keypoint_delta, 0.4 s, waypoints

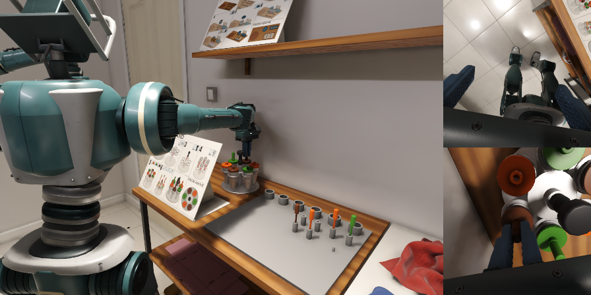R 117 366 1139, 0 100 0, -76 0 -65, 12. L -529 122 908, 0 100 0, 100 0 -8, 110. Base. Camera 511, 0 28 96, 100 1 0

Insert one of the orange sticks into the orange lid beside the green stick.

R500500500511500510488500490
